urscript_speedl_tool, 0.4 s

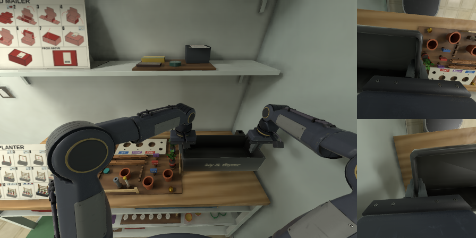R 371 473 389, 0 100 4, -100 0 -1, 8. L 19 473 385, 0 100 3, -100 0 -1, 8. Base. Camera 718, 0 59 81, 100 0 0

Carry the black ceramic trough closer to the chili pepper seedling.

speedl(in_tool([0.060, -0.070, 0.141, 0.00, 0.00, 0.00]), a=5) # right
rq_move(255) # right
speedl(in_tool([0.059, -0.071, 0.140, 0.00, 0.00, 0.00]), a=5) # left
rq_move(254) # left
set_base([0.000, 0.000, 0.000])
